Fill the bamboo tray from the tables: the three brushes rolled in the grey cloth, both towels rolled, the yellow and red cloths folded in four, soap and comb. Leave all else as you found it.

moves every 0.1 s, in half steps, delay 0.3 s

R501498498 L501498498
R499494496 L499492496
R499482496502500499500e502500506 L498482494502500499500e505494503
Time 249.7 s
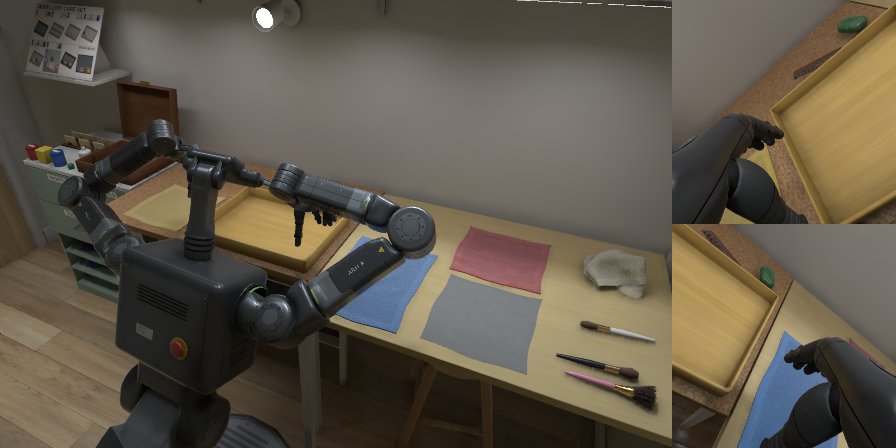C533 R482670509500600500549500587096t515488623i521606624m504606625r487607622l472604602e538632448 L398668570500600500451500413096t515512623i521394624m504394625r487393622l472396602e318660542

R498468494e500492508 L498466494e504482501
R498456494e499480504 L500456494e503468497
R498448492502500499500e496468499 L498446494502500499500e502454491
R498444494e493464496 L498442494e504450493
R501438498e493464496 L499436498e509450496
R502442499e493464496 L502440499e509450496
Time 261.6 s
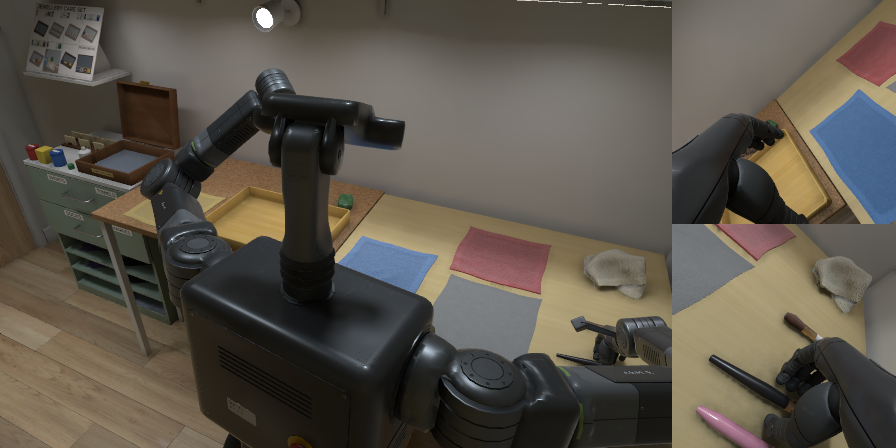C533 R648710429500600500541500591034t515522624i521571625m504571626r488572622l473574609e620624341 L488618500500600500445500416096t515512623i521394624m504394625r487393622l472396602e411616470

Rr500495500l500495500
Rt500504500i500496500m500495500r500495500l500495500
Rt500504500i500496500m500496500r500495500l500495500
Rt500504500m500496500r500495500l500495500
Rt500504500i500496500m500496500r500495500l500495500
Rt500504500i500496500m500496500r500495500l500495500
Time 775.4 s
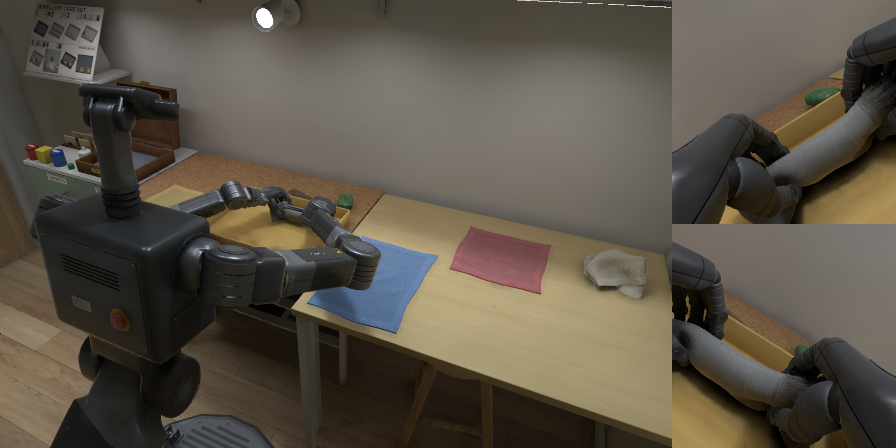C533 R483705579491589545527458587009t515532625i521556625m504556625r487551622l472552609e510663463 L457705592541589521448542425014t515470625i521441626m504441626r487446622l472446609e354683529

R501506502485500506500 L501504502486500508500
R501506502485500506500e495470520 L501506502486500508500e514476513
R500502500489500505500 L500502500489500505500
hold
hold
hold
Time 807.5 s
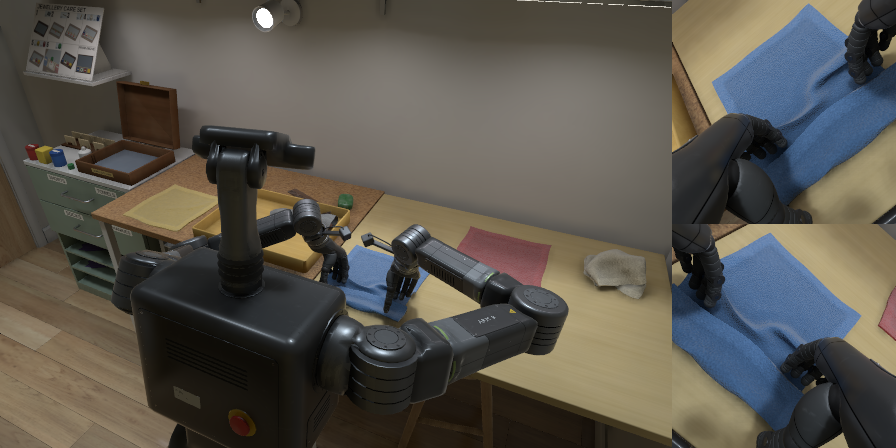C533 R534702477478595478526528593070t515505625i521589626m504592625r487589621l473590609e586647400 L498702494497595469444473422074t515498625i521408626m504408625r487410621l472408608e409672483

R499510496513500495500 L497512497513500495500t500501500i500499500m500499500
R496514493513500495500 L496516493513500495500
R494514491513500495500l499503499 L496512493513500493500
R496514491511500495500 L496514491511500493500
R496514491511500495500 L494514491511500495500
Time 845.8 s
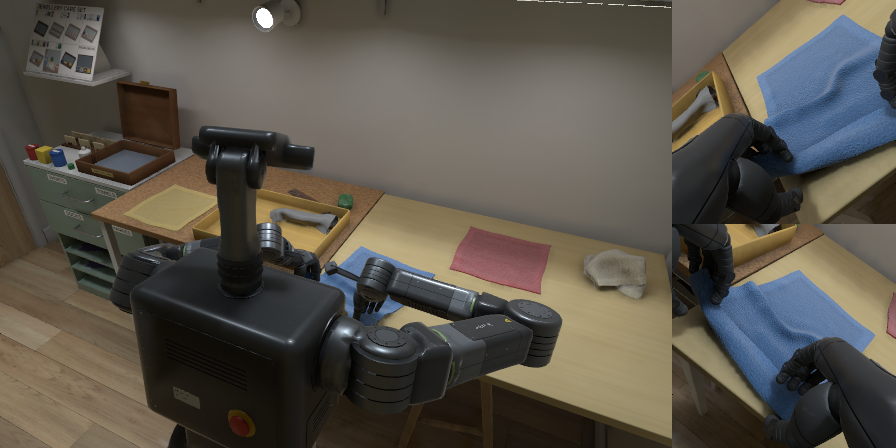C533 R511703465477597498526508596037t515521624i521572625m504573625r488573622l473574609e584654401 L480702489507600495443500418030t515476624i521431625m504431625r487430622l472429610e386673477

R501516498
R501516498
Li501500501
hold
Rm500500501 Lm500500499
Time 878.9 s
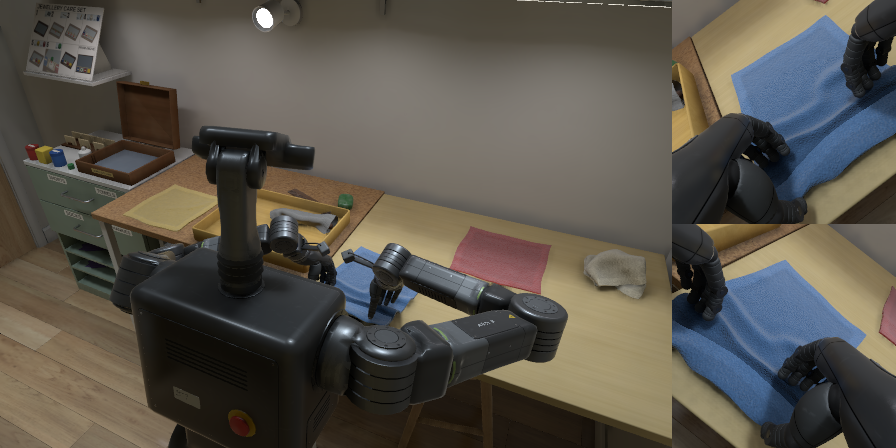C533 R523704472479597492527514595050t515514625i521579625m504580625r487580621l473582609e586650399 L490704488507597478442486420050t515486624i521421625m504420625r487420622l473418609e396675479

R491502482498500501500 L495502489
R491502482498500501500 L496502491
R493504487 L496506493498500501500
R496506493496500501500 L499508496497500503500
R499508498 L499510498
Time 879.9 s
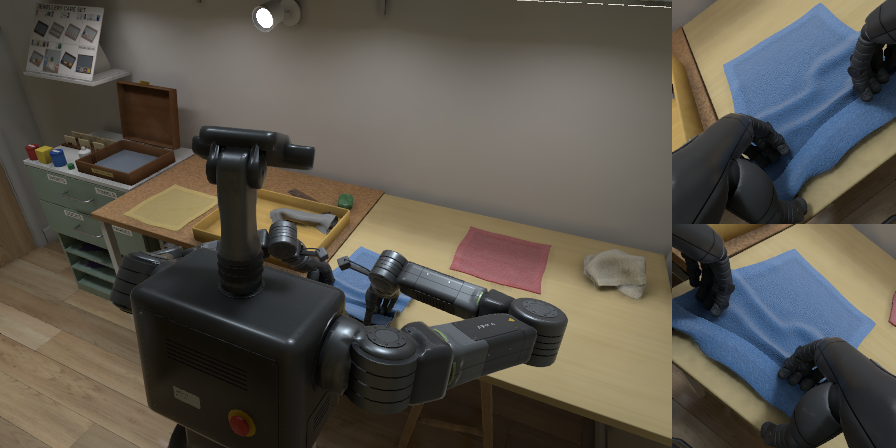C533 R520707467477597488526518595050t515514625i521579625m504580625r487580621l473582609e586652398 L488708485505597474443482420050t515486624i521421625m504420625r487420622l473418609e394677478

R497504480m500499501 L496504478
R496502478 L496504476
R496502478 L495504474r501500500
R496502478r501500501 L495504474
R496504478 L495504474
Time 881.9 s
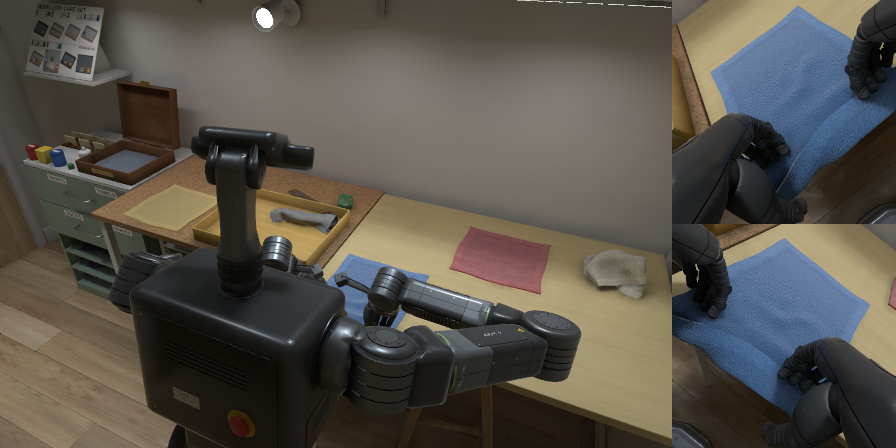C533 R518707453477597488526518595050t515514625i521579625m504580625r487580622l473582609e589653391 L486708470506597475443483420050t515486624i521421625m504421626r487420622l473418609e394679476

hold
Rr500500499 Lr500501500
hold
Rm499500500
hold
R498504494503500497500 L498506494502500499500m501500500
R498506492514500492500r500500501 L498508492513500495500r500500499
R497508490524500488500 L496510491524500490500
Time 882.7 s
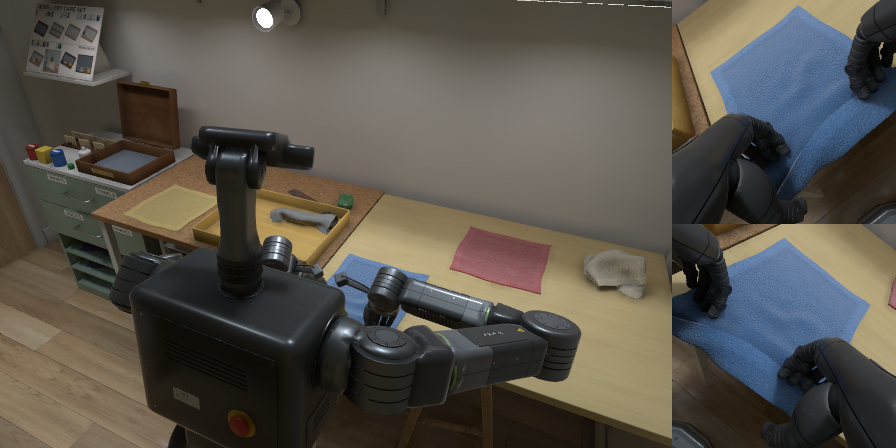C533 R518707453477597488526518595050t515514625i521579625m504579625r488580621l473582609e589653391 L486708470506597475443483420050t515486624i521421625m504421626r487420622l473418609e394679476

R497510490529500486500 L495510489529500486500m500499500
R498508492529500486500 L496510491529500486500m500498500r500499500
R498508492529500486500 L496510491529500486500
R498508494529502486500m500501500e494528491 L498510492529500486500
R497508495531500486500 L498508492529500486500m499498501r500500501
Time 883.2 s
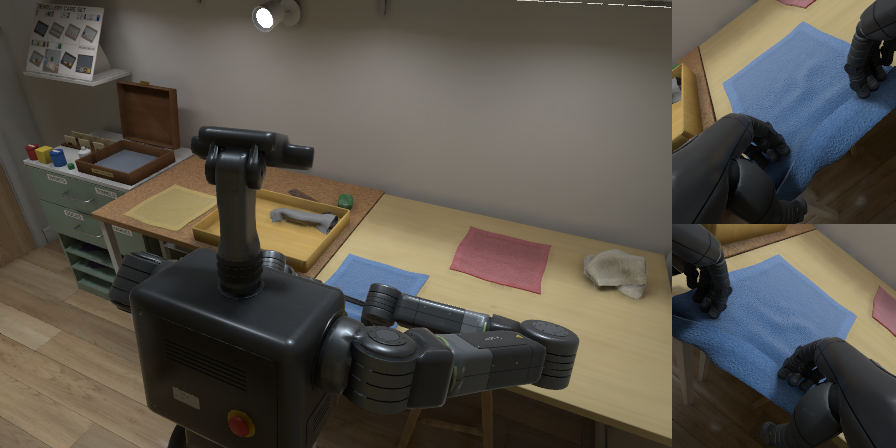C533 R517709452485599504527500596050t515514625i521579625m504579625r488580622l473582609e588656390 L485709470513599491442500418050t515486624i521421625m505421625r487421621l473418609e391681473

R497508495531500486500 L498508494531500486500m499499501
R499510496533500485500 L497510497533500485500
R499510496535500485500 L498510499535500485500e478516471
R498512499535502483500 L499510498535500485500e480516472
R498512499535502483500 L499512498535500485500e484516471
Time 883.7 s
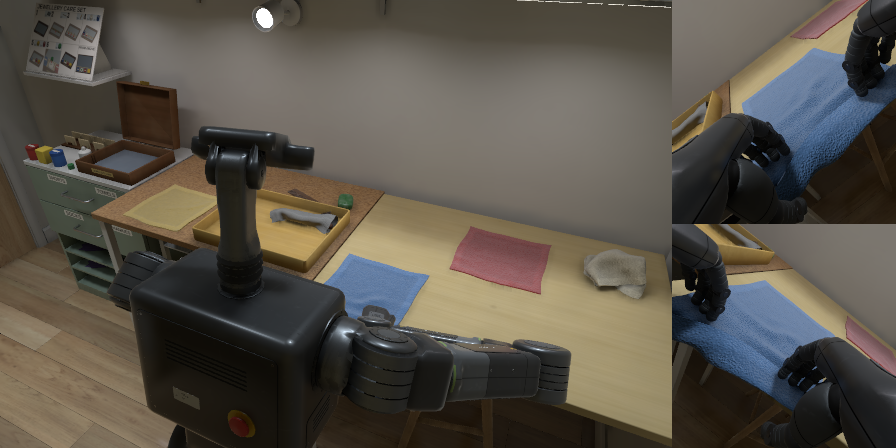C533 R518711452498596529525472593050t515514625i521579625m504579625r488580622l473582609e587664387 L485712469525595516444528422050t515486624i521421625m504420625r488420622l473418609e385686467

R498512501535502483500 L499512498535498485500m500501500
R500512500535500483500e485530491 L499512498535498485500
R500512500535500483500e484528496 L499512498535500485500
R501510502533500485500e484524496 L498510499533500485500
R501508504528500487500e487520497 L497506503529500486500
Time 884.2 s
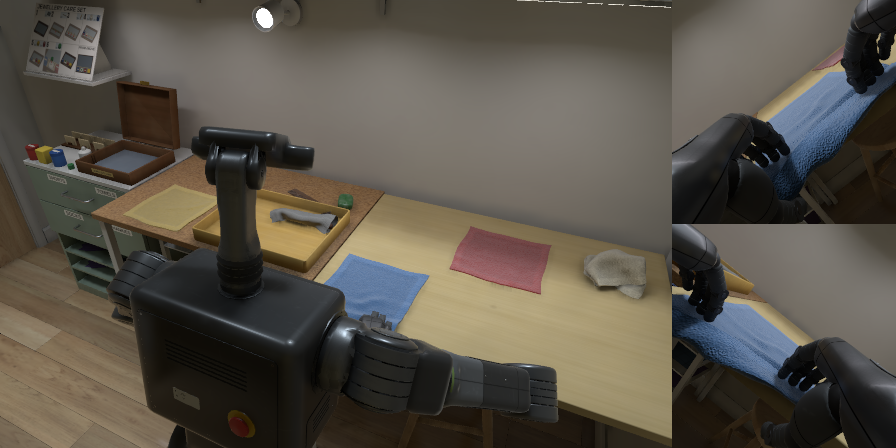C533 R518713453513581558519441579050t515514625i521579625m504580625r488580622l473582609e582675383 L486714470537581546451559436050t515486624i521421625m504420626r488420622l473418609e380692458

R502508508524500490500e487516499 L497502503526500489500
R504508509524500490500e490514503 L497504505524500490500
R506506509518500491500 L500502506518500491500
R507502511 L503500510
R507498513 L505496511
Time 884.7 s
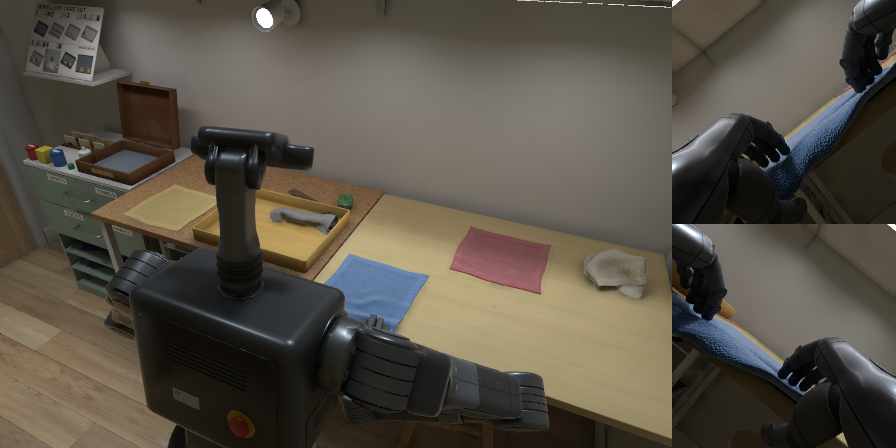C533 R518715454520564574511424564050t515514625i521579625m504580625r488580622l473582609e579679383 L485715471545564562458577452050t515486624i521421625m504421626r488420622l473418609e378693454

R507496513 L505496513
R507498513 L507498513
R507498513 L507498513
R504496509 L504496509
R501492504 L501494504
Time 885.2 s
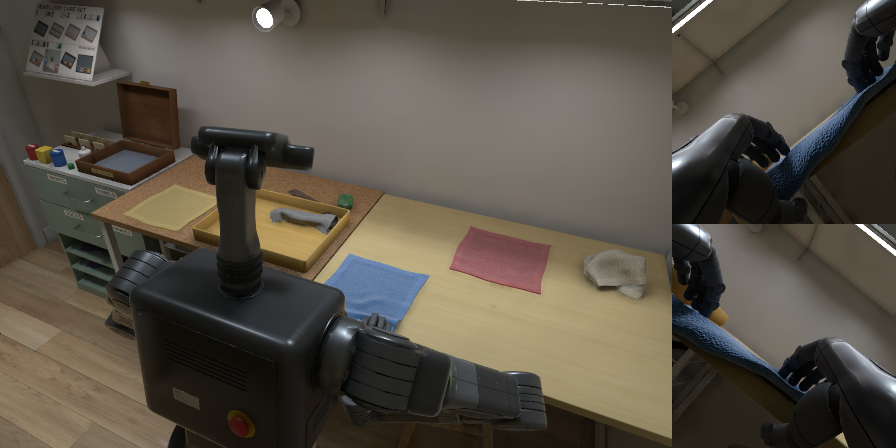C533 R521715458522559577509420559050t515514625i521579625m504580625r488580622l473582609e579680383 L486715474547559566460581456050t515486624i521421625m504421626r488420622l473418609e379694454

R498490499 L498492499
R497490495 L497490495
R498490494 L497488497
R499486498 L499486496
R500482500 L499482498
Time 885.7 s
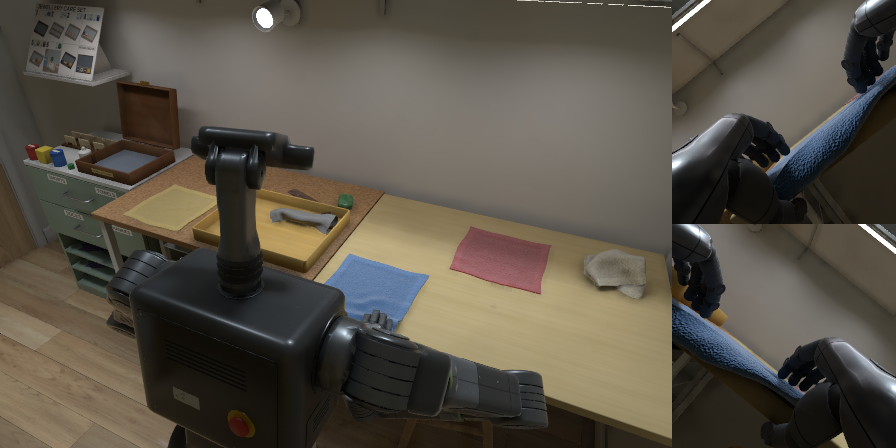C533 R521714459522559577509420559051t515514625i521579625m504580625r488580622l473582609e579679384 L487714475547559566460581456050t515486624i521421625m504421626r488420622l473418609e379693455

R500480500 L499482498
R499482498 L500482500
R499482498t500501499 L500482500
R500482500e504492507 L500480500
R500482500 L500480500
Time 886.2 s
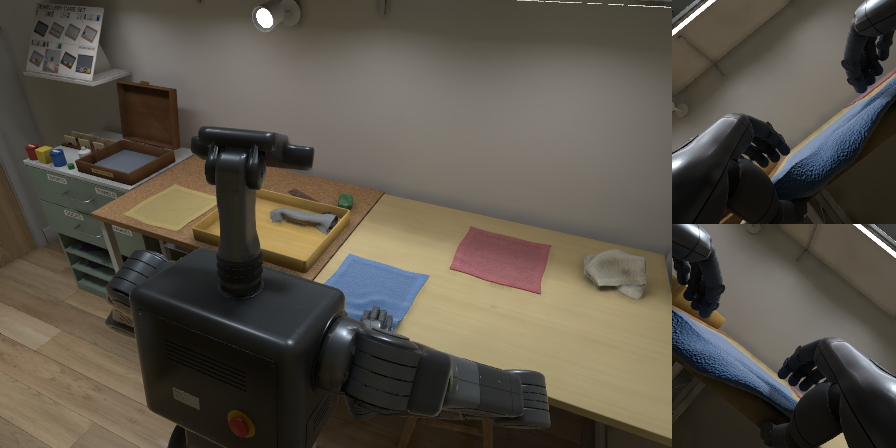C533 R521710458522559577509420559051t515514625i521579625m504580625r488580622l473582609e580678383 L487710474547559566460581456050t515486624i521421625m504421626r488420622l473418609e378693455

R498486501 L500484500
hold
R500496500
hold
hold
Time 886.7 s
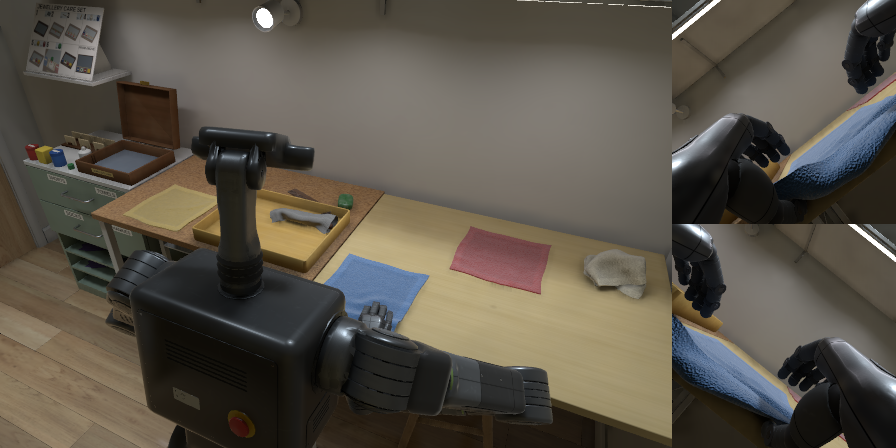C533 R521707458522559577509420559050t515515624i521579625m504580625r488580622l473582609e581677384 L487707474547559566460581456050t515486624i521421625m504421626r488420622l473418609e378693456

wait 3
R502500499
hold
R500500500
hold
Rt500500501
Rt500503500i500497500m500497500r500497500l500498500
R499500498t500505500i500495500m500495500r500495500l500496500
R499502496t499500500r500495500
R499504496t500499500i500495500m500495500r500495500l500496500
R499504496i500496500m500495500r500495500l500496500
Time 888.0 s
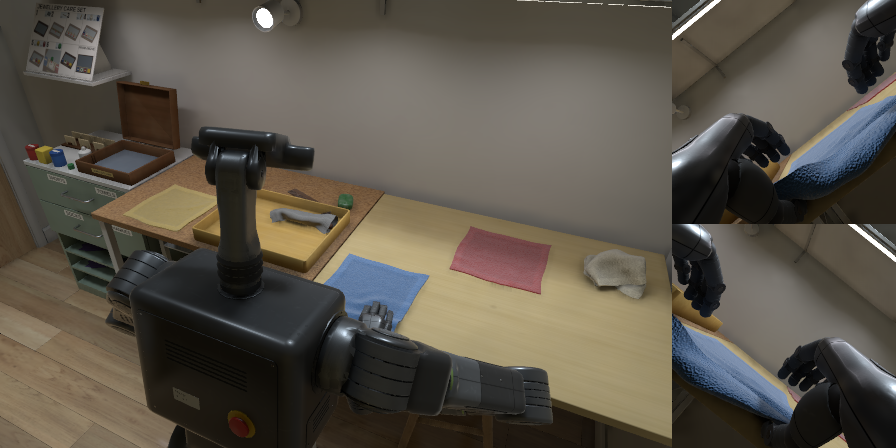C533 R521707458522559577509420559050t515515624i521579625m504579625r488579622l473582609e581677384 L487707474547559566460581456050t515486624i521421625m504421626r488420622l473418609e378693456

R497504497i500496500m500495500r500495500l500496500
R497504495i500496500m500495500r500495500l500496500
R497504495i500496500m500495500r500494500l500496500
R498504494i500496500m500495500r500495500l500496500
R497504497i500496500m500495500r500494500l500495500
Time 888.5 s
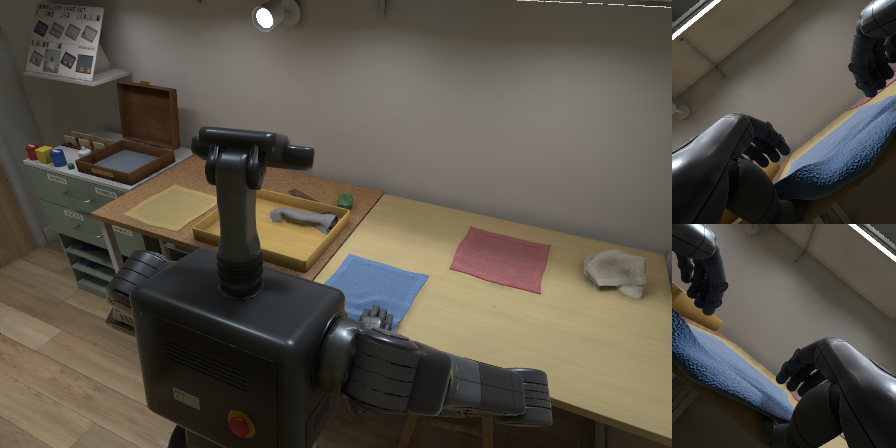C533 R521708457522559577509420559041t515515624i521572625m504571625r488571622l473575609e581678383 L487707474547559566460581456050t515486624i521421625m504421626r488420622l473418609e378693456

R497506497i500496500m500495500r500494500l500495500
R497504497i500496500m500495500r500494500l500495500
R498504494i500496500m500495500r500494500l500495500
R498504494i500496500m500495500l500494500
R499504496i500495500m500495500l500494500
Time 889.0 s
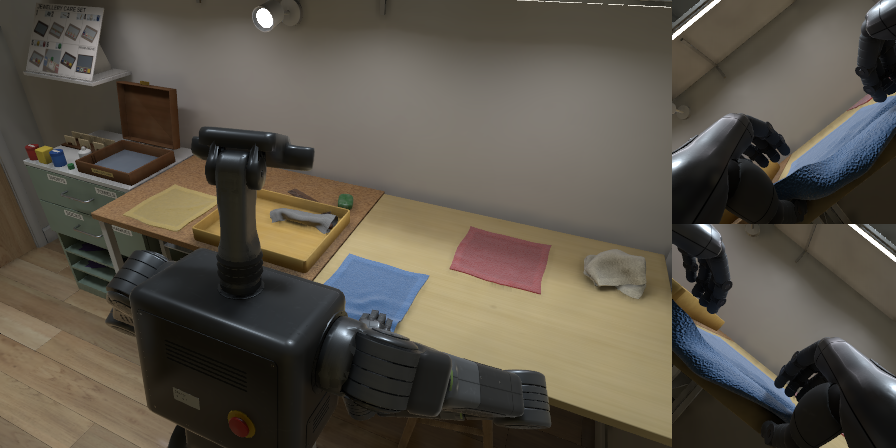C533 R520709456522559577509420559035t515515624i521566625m504564625r488563622l472569609e580679383 L487707474547559566460581456050t515486624i521421625m504421626r488420622l473418609e378693456

R499502498i500495500l500494500
Ri500495500
Rt500508500i500499500r500496500l500495500
Rt500507500i500498500r500499500l501500500
Rt500509500
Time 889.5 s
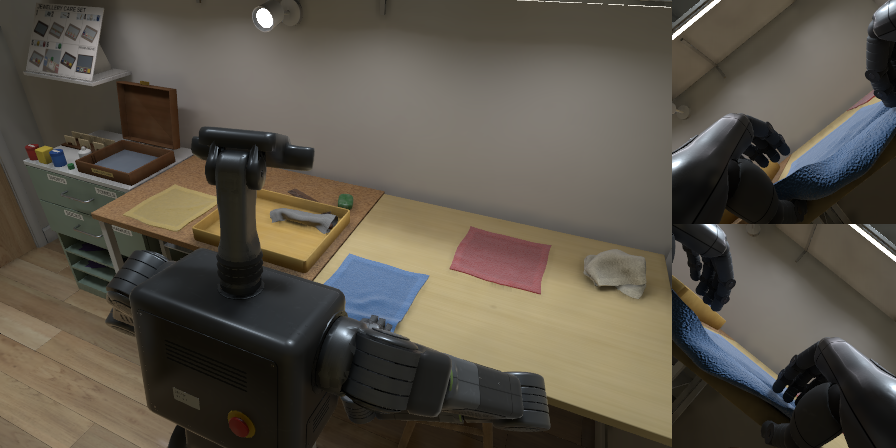C533 R520711455522559577509420559027t515515624i521558625m504556625r488557622l472559610e580679382 L487707474547559566460581456050t515486624i521421625m504421626r488420622l473418609e378693456

Rt500508500r500502500l500502500
Rt500508500
Rt500507500
Rt500507500
Rt500506500
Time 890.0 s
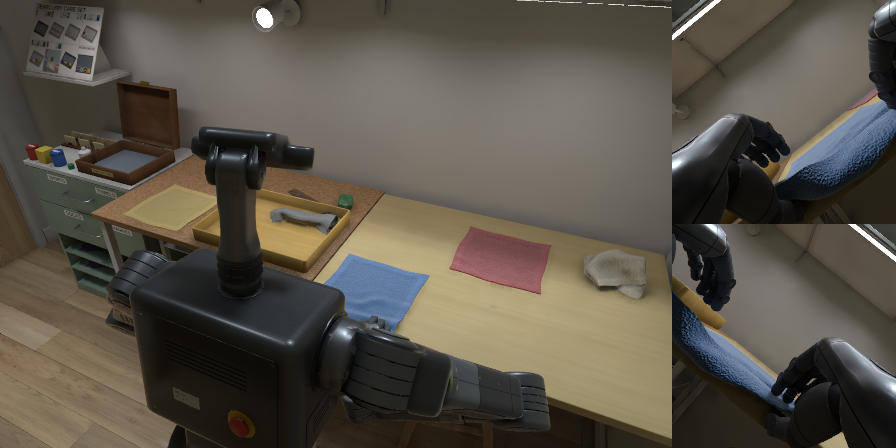C533 R520711455522559577509420559017t515524624i521556626m504556625r488556622l473558610e580679382 L487707474547559566460581456050t515486624i521421625m504421626r488420622l473418609e378693456

Rt500506500
Rt500506500
Rt500505499i500496499m500498500r500494500l500494500
Rt500507497i499494498m500497499r500492500l500492500
Rt500507497i499493498m500496499
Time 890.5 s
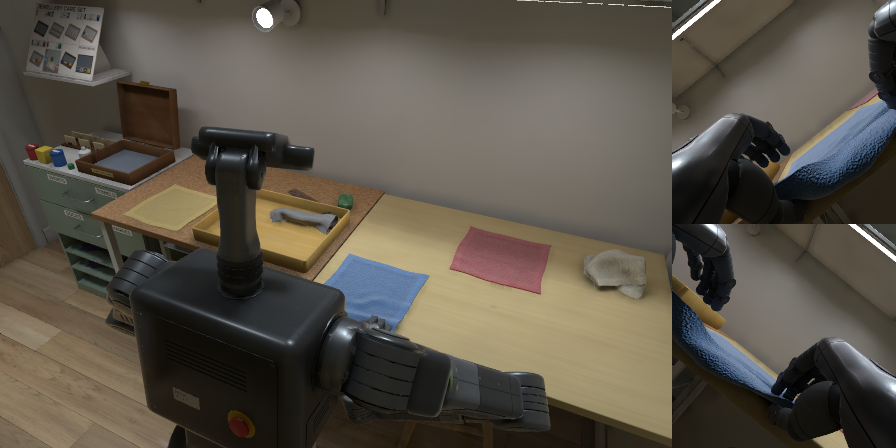C533 R520711455522559577509420559007t515534624i521556626m504556625r488557622l472559610e580679382 L487707474547559566460581456050t515486624i521421625m504421626r488420622l473418609e378693456

Rt500504499i500495499m500497499
Ri500496499
hold
R500498500498500501500r500499499l500499500 L499496498502500499500
R500494500495500503500 L499492498506500498500
R501492502491500504500 L499490498507500496500
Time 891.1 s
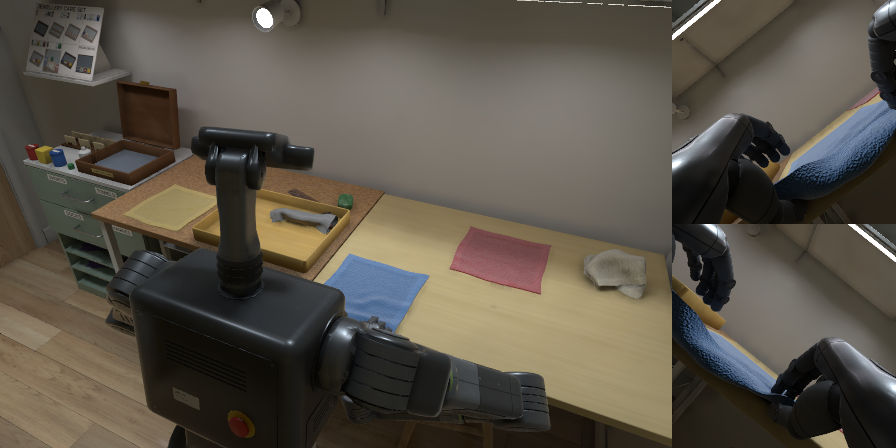C533 R520711455522559577509420559004t515535624i521554626m503554625r487549622l472551610e580679382 L487707474547559566460581456050t515486624i521421625m504421626r488420622l473418609e378693456

R501490502489500505500t500503499r500499500 L499488498507500496500e501496504
R501490502489500505500i500497499 L499488498507500496500
R502490501489500505500t500502500 L499488498507500496500
R503490503487500505500m501499500 L500490500507500496500
R503488505487500507500e511482510 L500490500509500496500
